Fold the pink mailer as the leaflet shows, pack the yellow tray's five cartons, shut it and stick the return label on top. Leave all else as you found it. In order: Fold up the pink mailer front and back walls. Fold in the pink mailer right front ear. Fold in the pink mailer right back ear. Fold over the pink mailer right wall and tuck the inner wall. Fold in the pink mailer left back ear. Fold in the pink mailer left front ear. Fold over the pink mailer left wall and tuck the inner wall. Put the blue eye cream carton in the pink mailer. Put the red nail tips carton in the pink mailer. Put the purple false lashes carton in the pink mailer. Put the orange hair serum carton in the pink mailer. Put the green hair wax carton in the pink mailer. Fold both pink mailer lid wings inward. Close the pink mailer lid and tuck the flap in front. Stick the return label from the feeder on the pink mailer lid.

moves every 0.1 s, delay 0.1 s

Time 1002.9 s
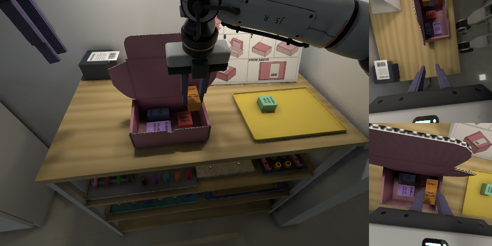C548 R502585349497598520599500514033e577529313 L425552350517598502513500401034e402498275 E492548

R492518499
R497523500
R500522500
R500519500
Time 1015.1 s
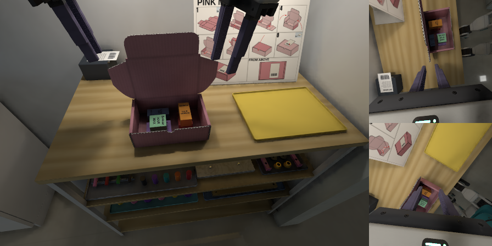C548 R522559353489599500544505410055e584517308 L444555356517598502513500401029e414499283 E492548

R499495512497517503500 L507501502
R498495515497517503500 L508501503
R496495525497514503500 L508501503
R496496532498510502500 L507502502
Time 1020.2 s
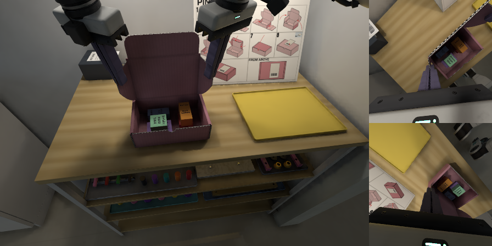C548 R515570358490598514420500440002e584518308 L457570350507598517593500463002e411493277 E492548

R495501496501519500500 L506500497500481500500
R495501497502519500500 L506501497501482500500e507496500
R495501497502518501500 L506501498501482500500e504500501
R495501497503518501500 L507501498502481499500
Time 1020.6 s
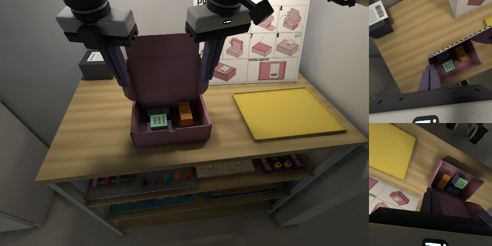C548 R513570356493598518408501461002e583516308 L460570349502598520599501487002e414491277 E492548

R495502496505518501500 L507502497504482499500
R495503496508517502500 L506503496507484500500e504491494
R497506495511513503500 L504505495511487500500e498492492
R499507494515508503500 L503507494514491500500e494492490
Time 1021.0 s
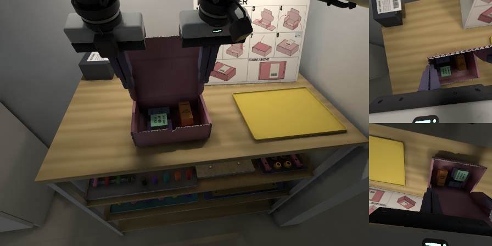C548 R511571355496596529401500486002e582515308 L462571348496596529599500513002e416488275 E492548

R500509493517504503500 L501509493516495501500e491495491
R501510494518502502500 L500511493517498502500e490499494
R502511494518501502500 L500512494517499502500e491504499
R502512494518501502500 L500512494517500502500e497505503
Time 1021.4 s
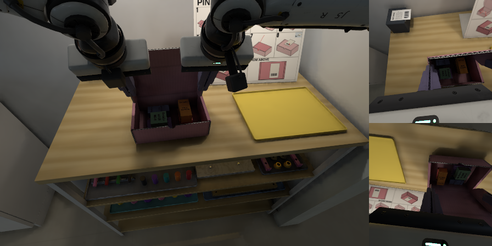C548 R511575352494584553400498491002e589515306 L463574345492584553598499518002e413485271 E492548

R502513496518501502500 L500514495517499502500e502506508
R502513497518501502500 L500514496517499501500e502515515
R501513498518501502500 L499515497517499501500e505519519
R500512499517501502500 L499514498516499501500
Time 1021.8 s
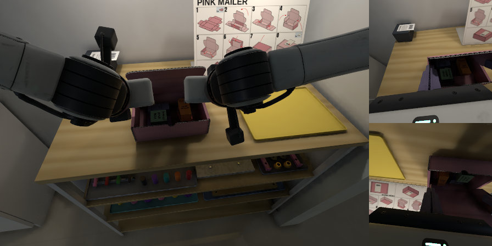C548 R511580349491566575401497490002e591519306 L464580343489566575599497517002e413489275 E492548

R501508500510500501500 L500509498509500501500
L500503499502500500500
R500500501
hold
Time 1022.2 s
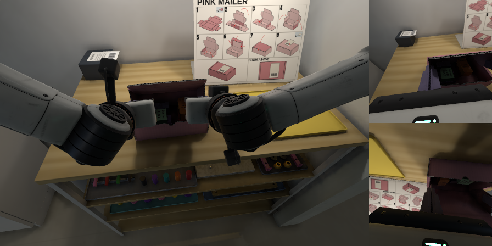C548 R511583349489556582401497489002e589524308 L464582343488556582599497516002e417494280 E492548

R500500501500501500540
R500500501500501500540
R500500501500501500540
R500500501500501500540
R500500500500500500540
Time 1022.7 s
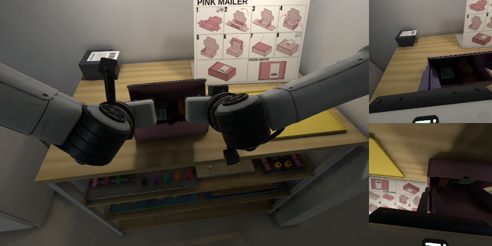C548 R511583349490556583401496490033e588524308 L464582343488556582599497516002e417494280 E492548

R500500499500500500540
R500500499500500500540
R499500500500500500528
hold
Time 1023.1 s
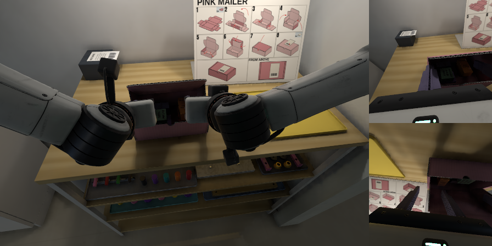C548 R511583349490556583401496490083e588524308 L464582343488556582599497516002e417494280 E492548

hold
hold
hold
R501499498498500500500
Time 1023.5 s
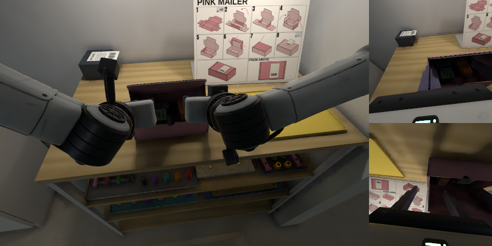C548 R511583349490555583401496490091e588524308 L464582343488556582599497516002e417494280 E492548

R502490486492500499500
R503482474486500498500
R504483475486499498500
R506488483490498499500
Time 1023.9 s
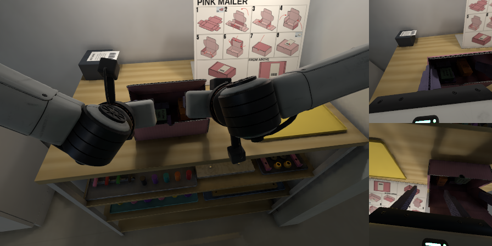C548 R512579343491564576401497490091e590520306 L464582343488556582599497516002e417494280 E492548

R509493493493495501500
R513497500494493503500
R520499504494489506500e551512467
R525500506494486507500e558517456
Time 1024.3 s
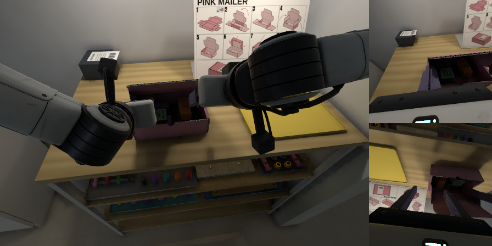C548 R516575339485573566401494484091e601519300 L464582343488556582599496516002e417494280 E492548

R525498509494484508500e550519453
R519497513494484508500 L500502500
R511495518494484508500 L499503500502500500500
R504494522494484508500 L499505500504500500500
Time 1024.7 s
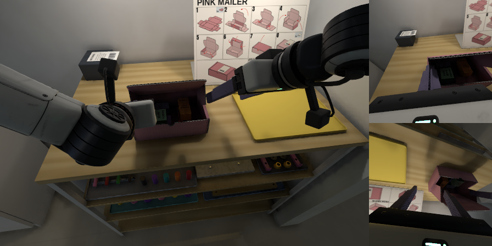C548 R526575343462576553409481464091e622526282 L464583343488556582599497516002e417494280 E492548

R498493525495484508500 L499505500504499500500
R494492527495484508500 L500505500504499500500
R491492528494484508500 L500506499504500500500
R489493527494484508500 L500506499504500500500e501514508
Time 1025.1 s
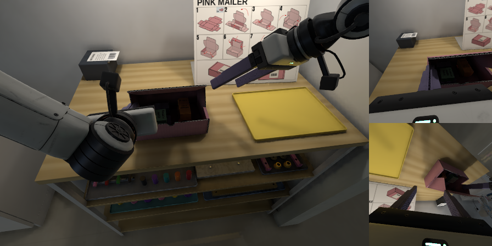C548 R526572354442574535423466446091e622529282 L464584342488550586599496517002e419497283 E492548

R485496524495485508500 L500505500504500500500e498517509
R480499520495485508500 L500505500504500500500e498515508
R470503515495484508500 Le499509504
R462509510495485508500 L500502500
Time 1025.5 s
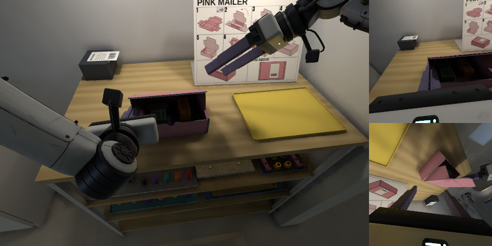C548 R518570365426567509446450432091e606533299 L464586342487542590599496516002e420504288 E492548

R454513506495486507500
R451516502495486507500
R450518500495487507500
R454519498496489506500
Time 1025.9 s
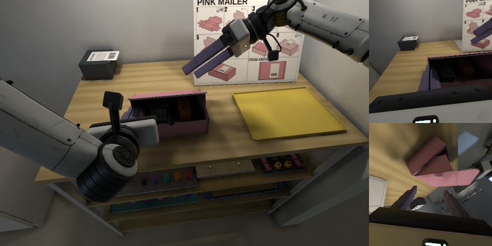C548 R500574367420559488466440427091e590539309 L464586342487542590599496516002e420504288 E492548

R463520494498493504500
R474520492
R486516493
R494510494
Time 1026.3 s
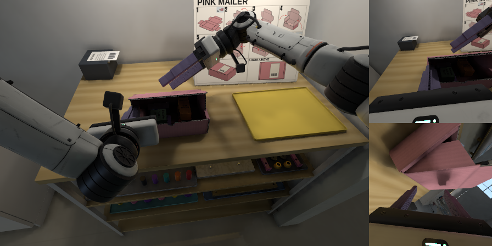C548 R483583364419553476479435427091e573545313 L464586342487542590599496516002e420504288 E492548

R499505497
hold
R500500500
hold
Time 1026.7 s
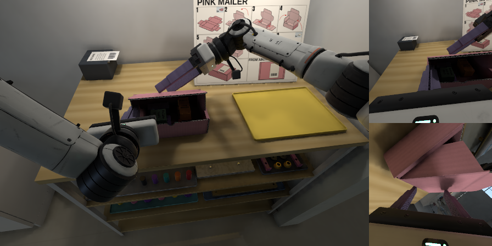C548 R482586362419553477478436427091e574547313 L464586342487542590599495516002e420504288 E492548

L500501500499500500534
R500500500
hold
L500500501
hold
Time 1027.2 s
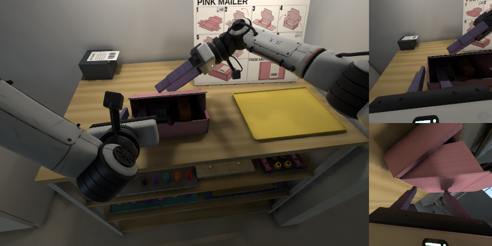C548 R482586362418553477478436427091e575547313 L464586342487543589599496516036e420504287 E492548

hold
L500499499499500500500
L501496491493500499500
L502492483485500498500
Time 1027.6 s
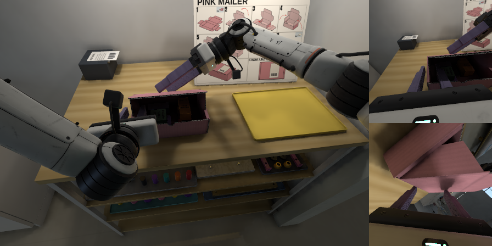C548 R482586362418553477478436427091e575547313 L464586341487545589599496516036e420504287 E492548

L503490479482500497500
L503490479482500497500e481477477
L500492483484501497500e482482478
L497492488488501496500
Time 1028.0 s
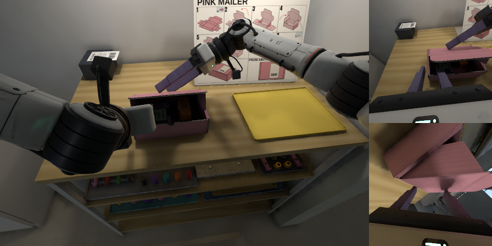C548 R482586362418553477479435427091e575547313 L465582332490566574598496517036e412495279 E492548

L490493493491501493500
L483493497492501489500
L478493499492501486500
L479492500492501484500
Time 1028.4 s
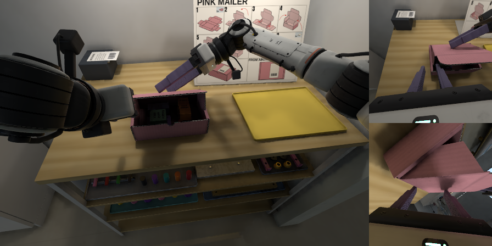C548 R482586362418553477478435427091e575547313 L460579329500577564598485517036e397493268 E492548

L487494500493501483500
L495496500493501483500
L499498500492501484500
L501498500492502484500e484517485
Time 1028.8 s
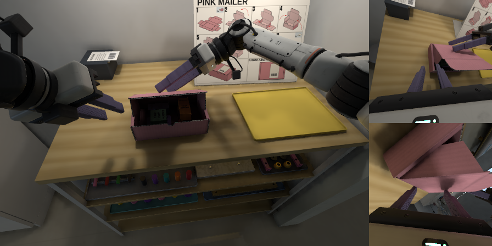C548 R482586362418553477478435427091e575547313 L455576329524581554590461518036e377505253 E492548

L502498500492502483500
L502497500492501483500
L502497500492501483500
L502497500493502483500
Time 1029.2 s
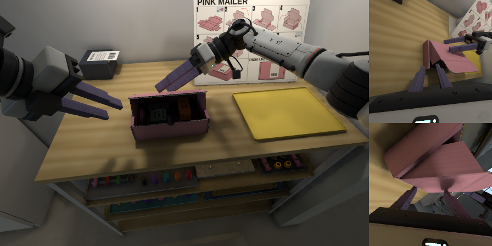C548 R482586362418553477478435427091e575547313 L456575329543578545579443522036e373511249 E492548

L502497499493502484500
L502497499492501484500
L503496500492501483500
L503496500492501483500
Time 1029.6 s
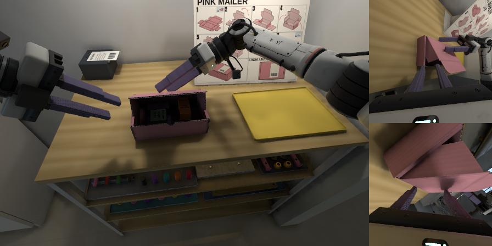C548 R482586362418553477478435427091e575547313 L457573329565568534561426529036e368522246 E492548

L502496500492502483500
L502495500492502483500
L502495500493501483500
L503495500493501483500
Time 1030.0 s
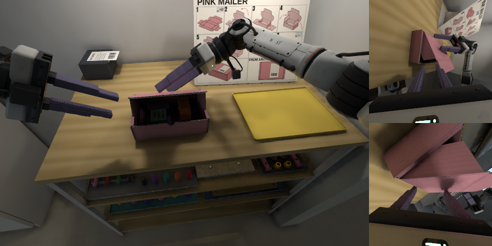C548 R482586362418553477478435427091e575547313 L457571329580554526544418536036e367528246 E492548

L502495500492501483500
L502495500492502483500
L502495500492502483500
L503494500492501483500
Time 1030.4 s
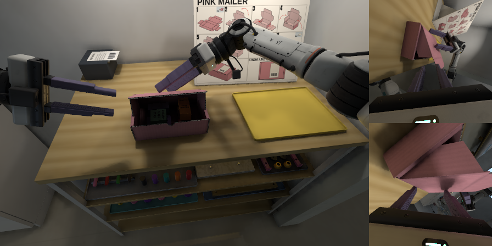C548 R482586362418553477478435427091e575547313 L458569329592534519523414545036e367534248 E492548

L503494501493501483500
L503494501493501483500e504512509
L504494502492501483500
L507495502493501485500
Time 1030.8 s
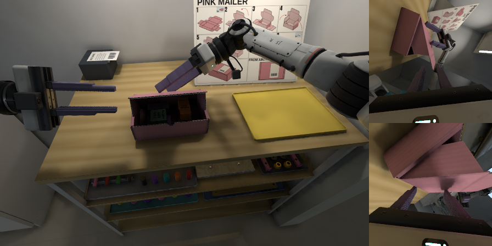C548 R482586362418553477478436427091e575547313 L460566330598511515502416555036e368541251 E492548

L515497502495501490500
L523498503
L526499503500500499500
L523500503
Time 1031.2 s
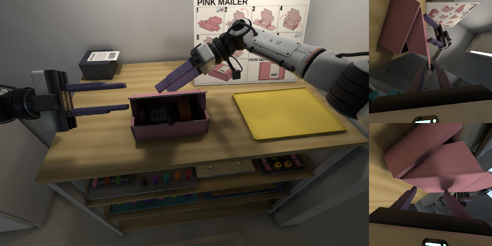C548 R482586362418553477478435427091e575547313 L467565331599500513492420560036e371545255 E492548

L514500501500500500500
hold
hold
hold
hold
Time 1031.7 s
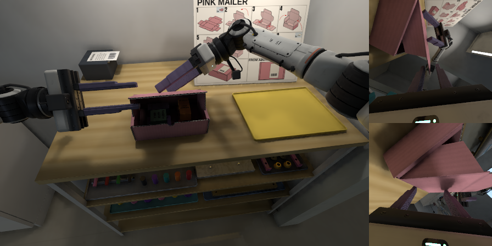C548 R482586362418553477478435427091e575547313 L472565332599500513492420560036e372546258 E492548

L500500500500500500464
hold
hold
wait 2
L500500501
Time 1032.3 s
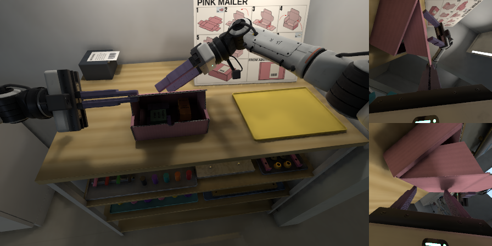C548 R482586363418553477478435427091e575547313 L472565331599500513492420560002e372546258 E492548

hold
hold
L500502500508500501500
L500505498515500502500
L500506498518500502500
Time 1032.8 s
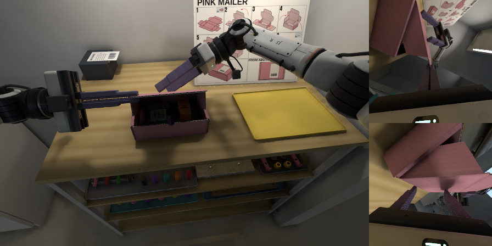C548 R482586363418553477478435427091e575547313 L472566331599500513494414551002e372547257 E492548

L500507498519500502500
L500507499519500502500
L500506499519499502500
L500506499519499502500e500504499
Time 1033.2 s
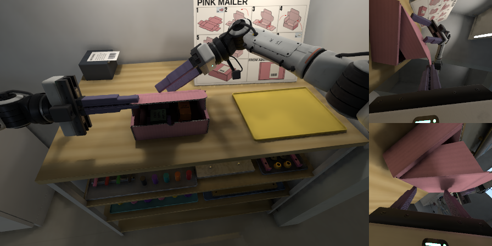C548 R482586362418553477478435427091e575547313 L472569330599500512496405529002e372550257 E492548

L500506500519499502500
L500506500519499502500
L500506501519499502500
L500505501519499502500
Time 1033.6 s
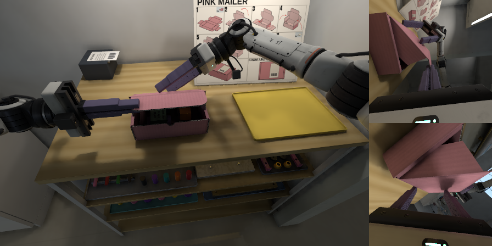C548 R482586362418553477478435427091e575547313 L472571329599500513500400502002e372552256 E492548

L500505502519499502500
L500505502519499502500
L500505503519499502500
L500505503519500502500
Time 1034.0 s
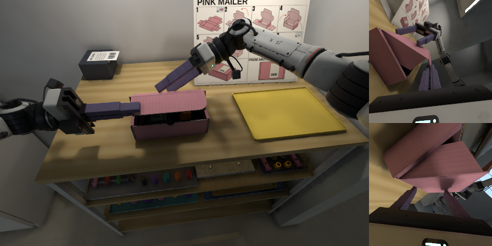C548 R482586362418553477478435427091e575547313 L472574330599500513503403475002e373555256 E492548

L500505503519500502500
L500504503519499502500
L500504503519499502500
L500504503519499501500
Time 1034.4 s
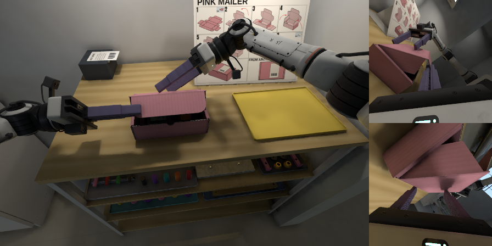C548 R482586362418553477478435427091e575547313 L472576331599501513507416446002e374559256 E492548

L499503504518500501500
L499503504518500502500e503504502
L500503504516499501500e502503502
L500500501504499500500
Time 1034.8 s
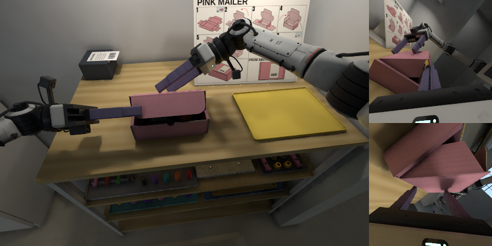C548 R482586362418553477478435427091e575547313 L472578332599500513509431428002e375561257 E492548

L500497498491500498500
L500496497485500497500
L500495497484500497500
L500495497484500497500
